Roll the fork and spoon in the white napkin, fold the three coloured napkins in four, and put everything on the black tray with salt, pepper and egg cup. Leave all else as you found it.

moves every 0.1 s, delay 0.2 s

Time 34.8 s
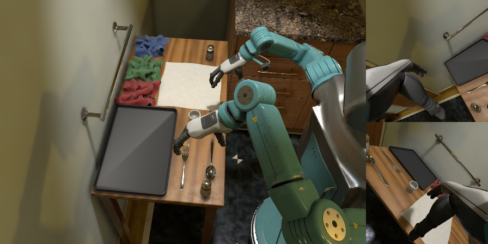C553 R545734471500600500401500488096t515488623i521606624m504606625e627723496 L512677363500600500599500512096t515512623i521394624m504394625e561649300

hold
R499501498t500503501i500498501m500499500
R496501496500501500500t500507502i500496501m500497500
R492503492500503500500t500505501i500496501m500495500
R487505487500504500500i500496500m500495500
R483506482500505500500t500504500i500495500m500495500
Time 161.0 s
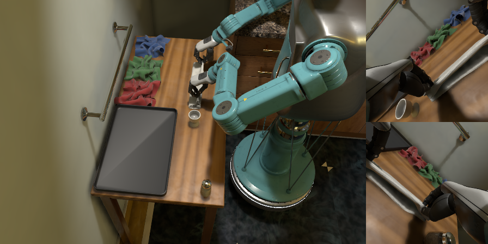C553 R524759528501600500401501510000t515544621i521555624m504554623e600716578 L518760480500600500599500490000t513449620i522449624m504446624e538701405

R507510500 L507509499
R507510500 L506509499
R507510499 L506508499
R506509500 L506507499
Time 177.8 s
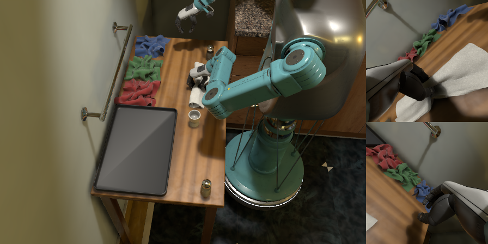C553 R504739560500600500400500510024t515527624i521566625m504566625e582670604 L517771502500600500600500490007t516462623i521440625m504440624e531711428

Lt501491497
Lt501492497i500506498
Lt501494498i500505499
Lt500499500i500502500m500500501
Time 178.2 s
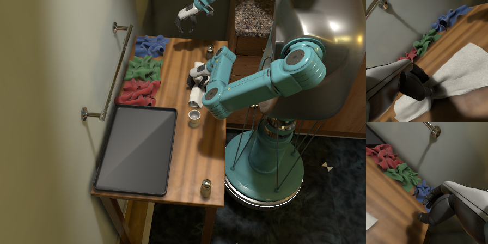C553 R504739560500600500400500510024t515527624i521566625m504566625e582670604 L517771502500600500599500490004t516461623i521442624m504441624e531711428

hold
hold
Li500503499m500501499
hold
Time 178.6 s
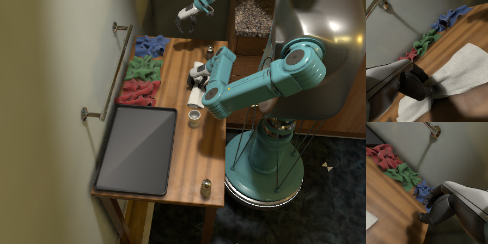C553 R504739560500600500400500510024t515527624i521566625m504566625e582670604 L517771502499600500599501490005t516462623i521442625m504441625e531711428

hold
L500501500
L500500500500500499500
L500498500
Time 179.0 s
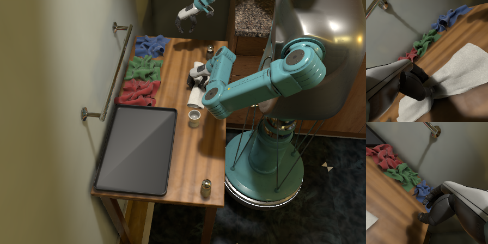C553 R504739560500600500400500510024t515527624i521566625m504566625e582670604 L517771502499600500600501490005t515462623i521442625m504441624e531711428

L500497499e497496501
L500496500
L499495500t500497499
L500494500t500496499i499503499m500501500
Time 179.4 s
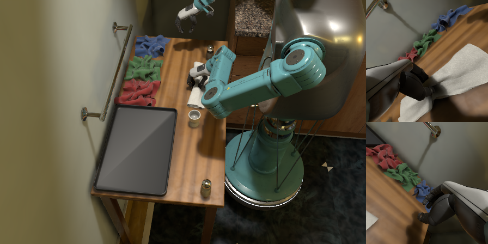C553 R504739560500600500400500510024t515527624i521566625m504566625e582670604 L517770502500600500600500490004t516462623i521443624m504442624e530711427

L500494500t500495499
L499493501t501494499i499504499m500502500
L498492500499500501500t501494498i500505499
L498491500499500502500t501493497i500506498m500503499
